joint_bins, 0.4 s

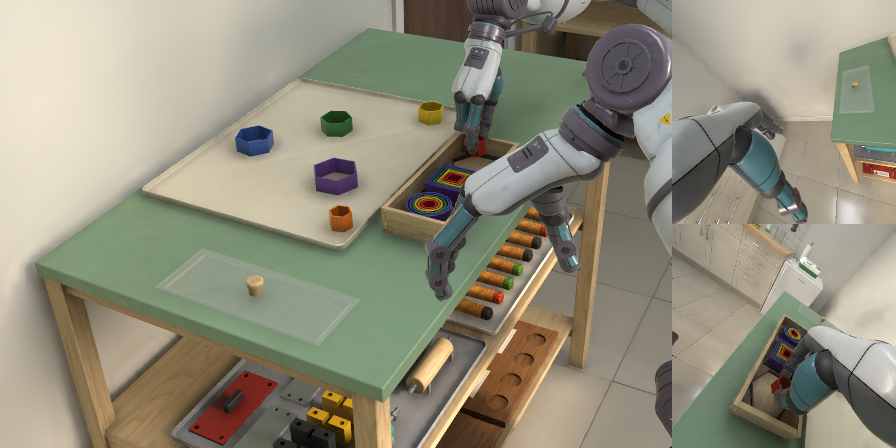R joints 126 74 -77 130 106 -63 -14, 555 -197 74, 0 1 -100, 34 94 1, 9, tips 21 37 153, 23 79 155, 8 55 79. L joints 122 95 -40 135 90 -103 57, 468 442 257, 0 0 -100, -94 -35 0, 119, tips 22 14 152, 30 -130 154, 6 -130 154. Torso joints 267. Base. Camera 435 1254 843, 22 -81 -54, -97 -22 -6

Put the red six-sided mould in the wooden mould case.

125 128 127 129 125 130 127 0 128 128 128 128 128 128 128 128 128 128 128 128 128 128 128 128 255 128 128 128 128 128 128 128 128 128 128 128 128 128
